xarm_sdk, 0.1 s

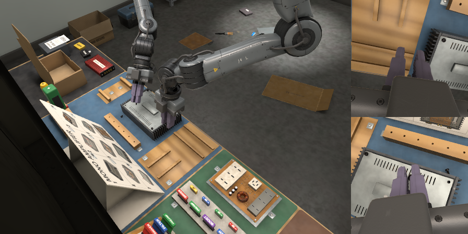R 285 -38 109, 61 35 -71, 48 -88 -2, 8. L 285 161 139, 16 -3 -99, 6 -100 4, 17. Base. Camera 645 677 868, -40 -53 -75, -74 66 -7
right.set_servo_cartesian([285.0, -38.2, 109.2, -178.5, -44.5, 27.4])
right.set_gripper_position(73)
left.set_servo_cartesian([284.7, 161.2, 139.0, 177.4, -8.9, 3.6])
left.set_gripper_position(151)
base.move(0.0, 0.0, 0.0)

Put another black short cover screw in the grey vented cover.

right.set_servo_cartesian([299.1, -70.2, 96.0, -179.3, -30.4, 26.5])
right.set_gripper_position(50)
left.set_servo_cartesian([278.2, 195.3, 133.6, 179.0, -17.3, -7.2])
base.move(0.0, -0.1, 0.0)
